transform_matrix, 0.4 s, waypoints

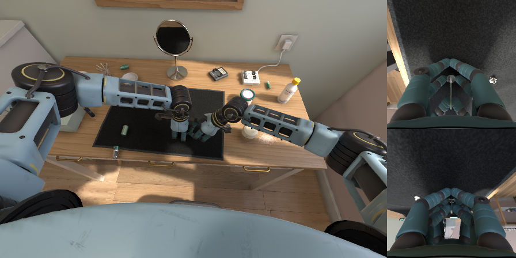R 432 30 35, 1 57 -82, -100 1 0, 0, tips 19 -7 131, 19 6 130, -19 8 131, -19 -8 131. L 432 95 20, 0 7 -100, 100 0 0, 0, tips 19 3 132, 19 -9 132, -19 -17 131, -19 16 131. Base. Head 6 60. Camera 120 6 618, 49 5 -87, 10 -100 0
right matrix: -0.004 -1.000 0.006 0.432 -0.824 0.007 0.567 0.030 -0.567 -0.002 -0.824 0.035; gripper: 0.000; thumb: 0.019 -0.007 0.131; index: 0.019 0.006 0.130; middle: -0.019 0.008 0.131; ring: -0.019 -0.008 0.131
left matrix: -0.002 1.000 -0.003 0.432 0.997 0.002 0.072 0.095 0.072 -0.003 -0.997 0.020; gripper: 0.000; thumb: 0.019 0.003 0.132; index: 0.019 -0.009 0.132; middle: -0.019 -0.017 0.131; ring: -0.019 0.016 0.131
base: 0.000 0.000 0.000
head: 0.098 1.051

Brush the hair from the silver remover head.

right matrix: -0.004 -1.000 0.006 0.431 -0.824 0.007 0.567 0.031 -0.567 -0.003 -0.824 0.035; thumb: 0.019 -0.005 0.130; index: 0.019 0.003 0.129; middle: -0.019 0.003 0.129; ring: -0.019 -0.003 0.129
left thumb: 0.019 -0.004 0.129; index: 0.019 0.002 0.128; middle: -0.019 -0.010 0.129; ring: -0.019 0.009 0.129
